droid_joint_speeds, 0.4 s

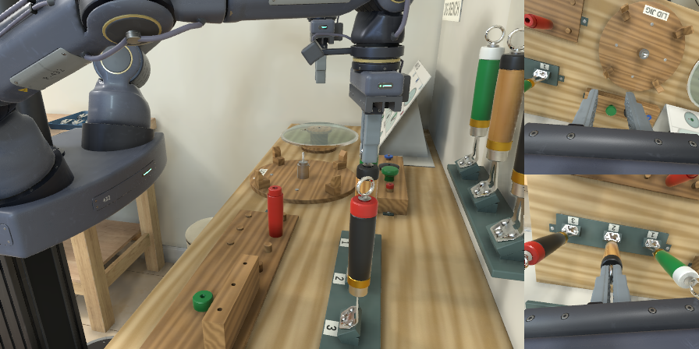R joints -2 68 46 44 -59 91 -160, 631 -57 230, -1 0 -100, -26 97 0, 4. L joints 21 29 27 81 -34 77 -156, 510 291 291, 0 0 -100, -19 98 0, 37. Torso joints 579. Base. Camera 637 -640 421, -26 89 -37, 96 27 -3

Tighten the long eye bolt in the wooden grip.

[-0.01, 0.01, 0.01, -0.02, -0.03, 0.03, 0.47, 1.00, 0.00, 0.00, 0.00, -0.01, 0.00, 0.01, 0.00, 0.67, -0.002, 0.000, 0.000, 0.000]
